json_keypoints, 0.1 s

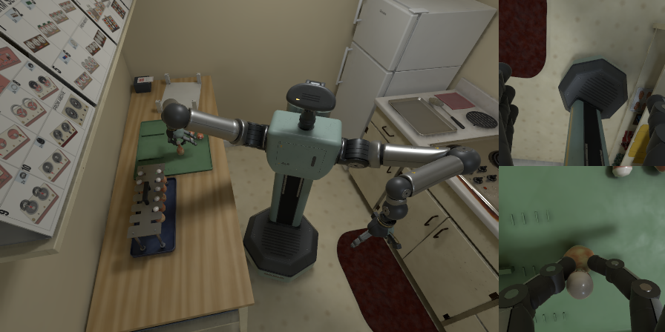R -25 -676 85, -21 -5 -98, -40 91 4, 11, tips 0 -15 145, 23 90 138, 0 13 147, -23 91 138. L 354 340 131, 0 0 -100, 48 -88 -1, 126, tips 0 76 145, 23 -74 147, 0 -74 147, -23 -74 147. Base. Camera 953 -29 1106, -66 -16 -74, -24 97 1
{"right": {"points": [0.4, -669.7, 201.7, -18.9, -689.7, 84.0, -31.3, -661.6, 85.2], "thumb": [0.0, -15.2, 144.5], "index": [23.0, 90.4, 138.2], "middle": [0.0, 13.2, 146.9], "ring": [-23.0, 90.6, 137.8]}, "left": {"points": [354.5, 339.3, 251.4, 389.3, 275.9, 131.0, 318.9, 403.9, 131.8], "thumb": [0.0, 75.7, 144.9], "index": [23.0, -74.1, 146.5], "middle": [0.0, -74.1, 146.5], "ring": [-23.0, -74.1, 146.5]}, "base": [0.0, 0.0, 0.000]}

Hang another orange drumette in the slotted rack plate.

{"right": {"points": [0.4, -669.5, 201.8, -16.0, -696.2, 83.7, -34.2, -654.9, 85.6], "thumb": [0.0, -24.2, 144.5], "index": [23.0, 96.5, 134.2], "middle": [0.0, 22.2, 146.9], "ring": [-23.0, 96.6, 133.8]}, "left": {"points": [354.6, 339.4, 251.3, 389.4, 276.0, 130.9, 319.1, 404.0, 131.7]}}
